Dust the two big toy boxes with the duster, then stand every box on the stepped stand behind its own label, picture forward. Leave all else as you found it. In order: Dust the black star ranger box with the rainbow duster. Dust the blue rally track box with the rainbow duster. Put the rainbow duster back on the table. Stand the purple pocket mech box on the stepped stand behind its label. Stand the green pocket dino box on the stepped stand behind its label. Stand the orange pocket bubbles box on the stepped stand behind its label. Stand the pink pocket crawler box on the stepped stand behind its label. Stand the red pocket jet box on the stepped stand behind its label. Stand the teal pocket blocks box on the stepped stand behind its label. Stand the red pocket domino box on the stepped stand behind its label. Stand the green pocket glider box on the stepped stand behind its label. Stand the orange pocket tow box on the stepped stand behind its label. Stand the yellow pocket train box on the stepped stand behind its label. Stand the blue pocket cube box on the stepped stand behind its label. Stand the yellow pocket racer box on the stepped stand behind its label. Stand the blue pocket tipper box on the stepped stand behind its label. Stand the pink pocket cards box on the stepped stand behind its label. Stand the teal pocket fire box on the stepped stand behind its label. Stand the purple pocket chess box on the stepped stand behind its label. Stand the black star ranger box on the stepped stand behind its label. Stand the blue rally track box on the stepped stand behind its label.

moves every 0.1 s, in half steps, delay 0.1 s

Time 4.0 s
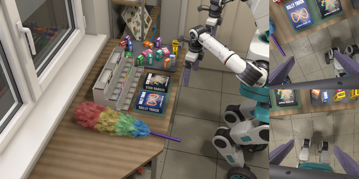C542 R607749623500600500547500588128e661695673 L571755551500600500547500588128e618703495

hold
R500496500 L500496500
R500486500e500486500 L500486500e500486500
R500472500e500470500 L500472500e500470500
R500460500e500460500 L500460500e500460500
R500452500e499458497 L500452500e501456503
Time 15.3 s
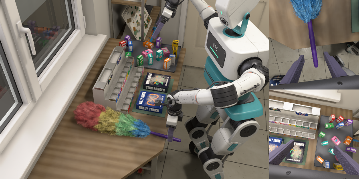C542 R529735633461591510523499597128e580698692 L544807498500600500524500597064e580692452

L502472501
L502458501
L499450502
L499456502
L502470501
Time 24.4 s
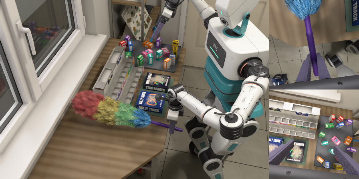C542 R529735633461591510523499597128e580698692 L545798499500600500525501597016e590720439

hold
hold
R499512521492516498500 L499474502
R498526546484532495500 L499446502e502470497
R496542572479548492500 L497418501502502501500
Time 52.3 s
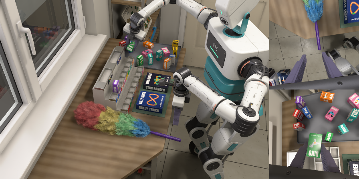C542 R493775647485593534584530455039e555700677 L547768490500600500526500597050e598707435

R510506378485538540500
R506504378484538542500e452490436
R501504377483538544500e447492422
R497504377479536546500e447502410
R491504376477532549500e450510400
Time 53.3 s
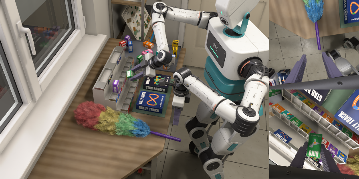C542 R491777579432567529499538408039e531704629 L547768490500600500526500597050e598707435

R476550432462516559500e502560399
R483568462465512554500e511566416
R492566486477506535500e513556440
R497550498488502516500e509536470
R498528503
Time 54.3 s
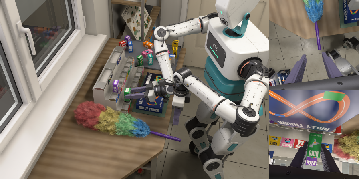C542 R486793562409534524475500403039e533723603 L547768490500600500526500597050e598707435

R499516502
R500518500
R500516500
R500516500
R500516500
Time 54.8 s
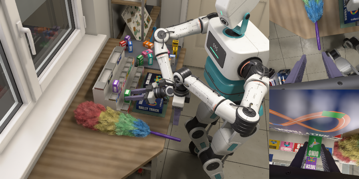C542 R486797563409534524475500403039e534725602 L547768490500600500526500597050e598707435

R500510500
hold
hold
R500502500500500500511
hold
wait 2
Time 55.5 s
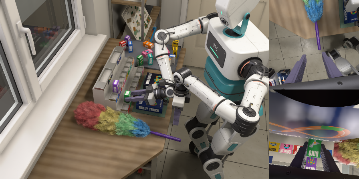C542 R486799563409534524475500403040e534727602 L547768490500600500526500597050e598707435

R500500500
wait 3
R519486495
R538470490
R550456486
R550450490501500498500e500460484
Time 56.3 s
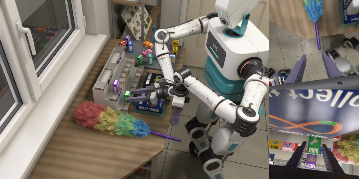C542 R490796562409534524475500403050e534725601 L547768490500600500526500597050e598707435

R539450509505500491500e497434493
R531458535511498478500
R541478569518494462500
R555496596525492447500
R563504610527488439500
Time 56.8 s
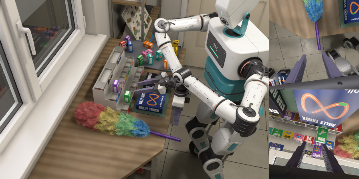C542 R502785568415547524479511403050e532710607 L547768490500600500526500597050e598707435

R567508614527484435500
R569508614526482434500
R570506612521480433500
R572504613517476433500
R575504612514474434500
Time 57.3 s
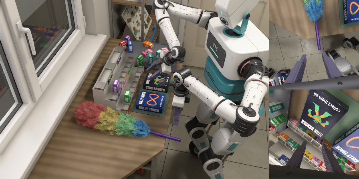C542 R520786598450582529510538408050e536697644 L547768490500600500526500597050e598707435

R575502612511474434500
R573500611510474433500
R574498610505472433500
R573498609500472434500
R564500596497476442500
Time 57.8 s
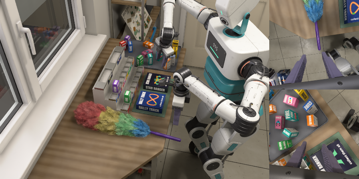C542 R538786626493595530551529419050e558699679 L547768490500600500526500597050e598707435

R552504580498480452500
R532516552500488469500
R517528526500494484500
R506522510
hold
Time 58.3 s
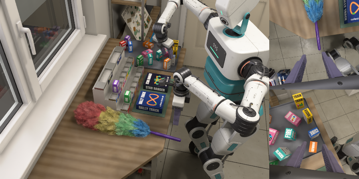C542 R552789646528592529572500430050e570707689 L547768490500600500526500597050e598707435

hold
R499500502
R499502502500500500485
R500514500e497510498
R500528500e496518500
R498540499e490518497
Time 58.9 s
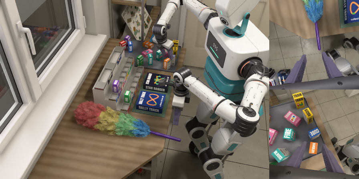C542 R552791646529591529572500430050e569708689 L547768490500600500526500597050e598707435

R498544499e488516493
R498540499500498500500e490512497
R500530500e496512500
R500516500
hold
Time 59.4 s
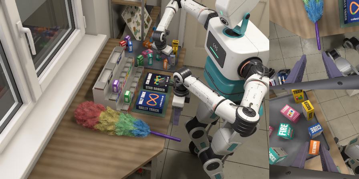C542 R552801646529591530572500431035e567712687 L547768490500600500526500597050e598707435

hold
hold
R500500500499500502497
R500500500499500502496
hold
hold
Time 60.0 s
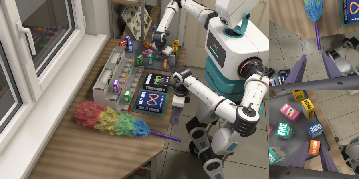C542 R552802646528591529572500431035e567713687 L547768490500600500526500597050e598707435

hold
R500500500501500498497
hold
R500500500500500500497
hold
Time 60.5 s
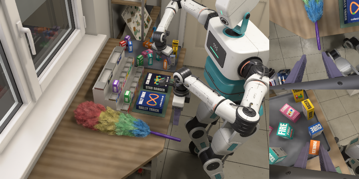C542 R552802646529591530572500431028e566713687 L547768490500600500526500597050e598707435

hold
hold
hold
R500476500
R500448500
R500424500
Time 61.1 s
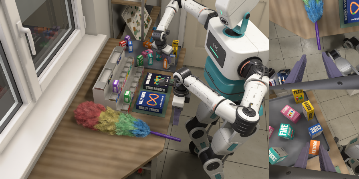C542 R552798646528591529572500431027e567712688 L547768490500600500526500597050e598707435

R500410500
R500422500
R500446500
R502474501
R500492500
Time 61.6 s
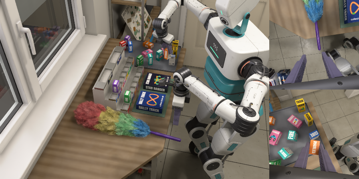C542 R551780646528592529572500431027e572709690 L547768490500600500526500597050e598707435

hold
R500500500
R498500499502502501500
R485496498500516507500
R467494497500534516500
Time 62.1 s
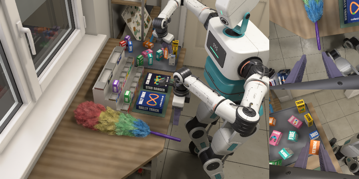C542 R551779646528591529571501430027e571709690 L547768490500600500526500597050e598707435

R452490495499550521500
R441488493499562525500e504490500
R435486492497568524500
R435484492496570523500
R435486492495570520500
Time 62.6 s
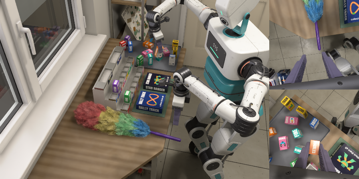C542 R536776644521597514523509403027e573708690 L547768490500600500526500597050e598707435

R435486492494570517500
R435484492492570514500
R437484493490570513500
R437484493489572510500
R435484492489572507500
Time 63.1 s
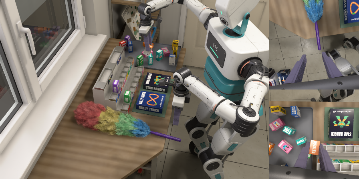C542 R520772642512599498463502407027e572707690 L547768490500600500526500597050e598707435

R435484492486572503500e490492494
R436484490485570502500e488490493
R437484493483570501500e492488493
R437484493480570498500e491492492
R441488493481570493500e486500492
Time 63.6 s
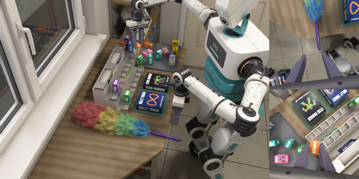C542 R501768640500597478409491459027e569705688 L547768490500600500526500597050e598707435

R450500494480570490500
R463518492478568489500
R476530493477562488500
R488538497484542492500
R496538500492520498500
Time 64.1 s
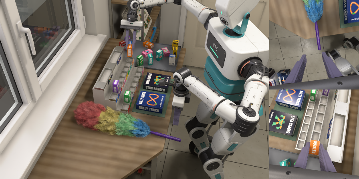C542 R490771638491592461402499520027e567707687 L547768490500600500526500597050e598707435

R501524498498506499500
hold
R500500500
hold
R500502500
R502508501
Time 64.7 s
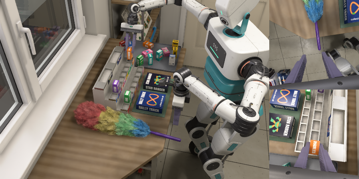C542 R490775638490591460403500525027e568709688 L547768490500600500526500597050e598707435

R501514503
R501518503
R500520500
R500518500
R500514500
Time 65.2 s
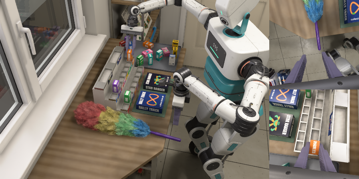C542 R490780638490591460403500525027e568710688 L547768490500600500526500597050e598707435

R500508500
hold
hold
R500502500500500500511
hold
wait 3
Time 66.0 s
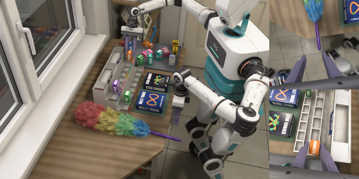C542 R490781638490591460403500525038e568710688 L547768490500600500526500597050e598707435

hold
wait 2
R500478500500500500510
R502456501
R504444505500502500500
R507446511500506500500
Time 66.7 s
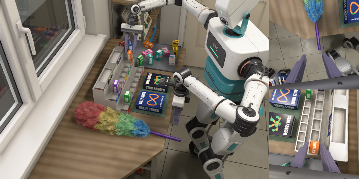C542 R491775638490591460403500525046e568709688 L547768490500600500526500597050e598707435

R522468534500516500500
R538496558500524500500
R550518576499532502500
R555530584499538502500
R559536589498538503500
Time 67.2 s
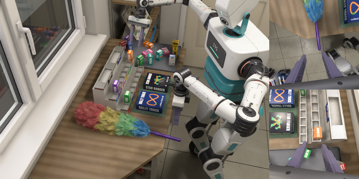C542 R498771650482591463409499542048e582713695 L547768490500600500526500597050e598707435

R559536589496538502500e607548515
R559536589495538501500e602552505
R556536585493538503500
R552536577495534504500
R544534566496526502500
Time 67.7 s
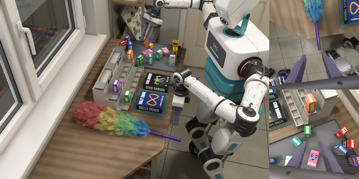C542 R514781674466589469431499572048e611726698 L547768490500600500526500597050e598707435

R526536541497516501500
R512536519498508499500e515514495
R503522507e504508498
hold
R501502498
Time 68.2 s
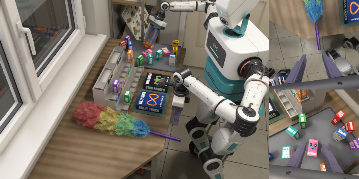C542 R520790684461587471442500581048e622730697 L547768490500600500526500597050e598707435

hold
hold
hold
R500516500
R500536500
R500548500
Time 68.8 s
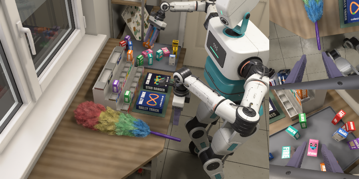C542 R520791684461588472442500581048e621729697 L547768490500600500526500597050e598707435

R500554500e498508499
R500556500
R500554500
R500546500
R500536500
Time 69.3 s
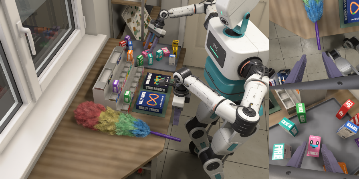C542 R520806684461588471442501581048e620730697 L547768490500600500526500597050e598707435

R499518502
hold
R500500500
hold
R500500500500500500497
R500500500500500500496
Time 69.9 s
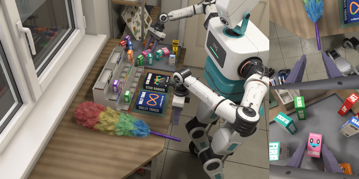C542 R520811684461588472442500581048e618730697 L547768490500600500526500597050e598707435

hold
R500500500500500500497
hold
R500500500500500500497
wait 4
R500476500e511506497
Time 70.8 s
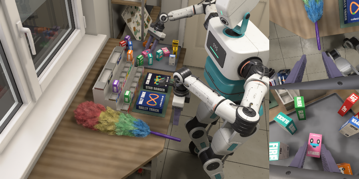C542 R520811684461588472442500581039e618730697 L547768490500600500526500597050e598707435

R500450500e515502498
R500424500e517494499
R501410498500500500500e513496498
R500422500
R500446500
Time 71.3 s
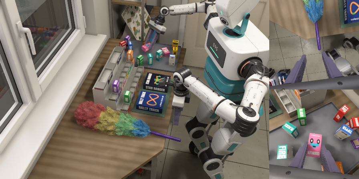C542 R520795684461588472442500581039e621730697 L547768490500600500526500597050e598707435

R500474500
hold
hold
hold
R497492477506490506500
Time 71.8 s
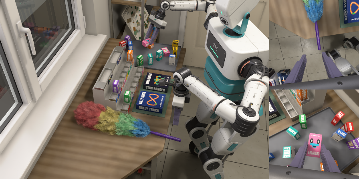C542 R520788684461588472442500581039e622729697 L547768490500600500526500597050e598707435

R494484455513478510500
R490474431520466514500e497500501
R483468411526456518500e486498503
R480466397533450522500e475490506
R478466393537446524500e463484508
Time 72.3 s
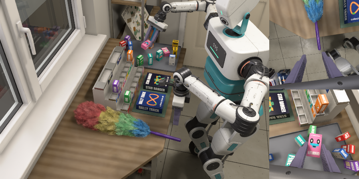C542 R518782667457587476422479559039e621729697 L547768490500600500526500597050e598707435

R472468395538446525500e442478507
R466472393541446525500e427472510
R460474395544448524500
R457474397546450525500
R454478398550450525500
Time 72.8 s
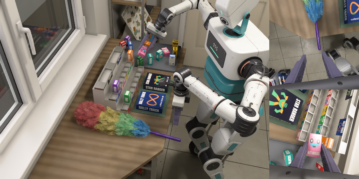C542 R510774640448584485414449507039e602721699 L547768490500600500526500597050e598707435

R450480400553452525500
R444480403556456524500
R440484406558458523500
R436486408561460523500e361448389
R435488410564462522500
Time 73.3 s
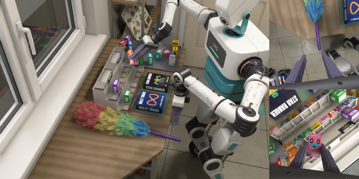C542 R494769611432573502442448438039e562707684 L547768490500600500526500597050e598707435

R434490416567466521500
R437502423566470518500
R452520443561474515500e442494379
R471536466554480511500e461506402
R487542487535488507500e477518437
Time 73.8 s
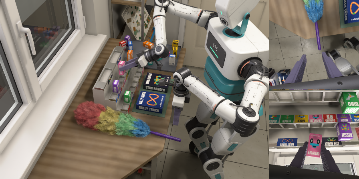C542 R479770592418555519469485406039e536700648 L547768490500600500526500597050e598707435

R498542496514494504500
R500526500
hold
hold
R502500501501500498500
hold
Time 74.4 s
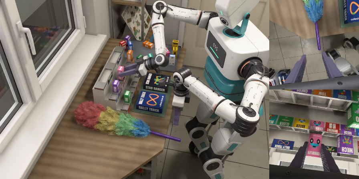C542 R477777591415548522475500403039e533704639 L547768490500600500526500597050e598707435

R500498500
R500500500
R500512500
R500522500
R499526497
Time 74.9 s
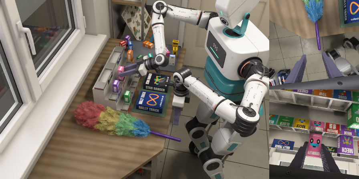C542 R477778591415548522475500403039e533704638 L547768490500600500526500597050e598707435

R501524498
R500514500
hold
hold
hold
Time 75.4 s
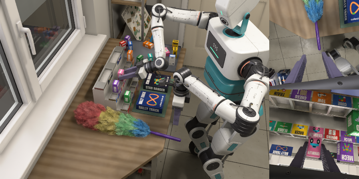C542 R477783591415548522475500403039e532707637 L547768490500600500526500597050e598707435

R500500500500500500511
hold
hold
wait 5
R519484495
R536464491
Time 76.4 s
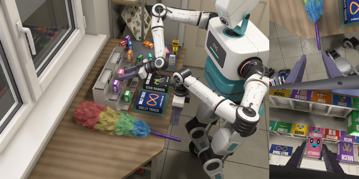C542 R477783591415548522475500403050e532707637 L547768490500600500526500597050e598707435

R544448489e504468498
R542442492e505462499
R524446514500500493500
R501456545500498484500
R486474582498498473500
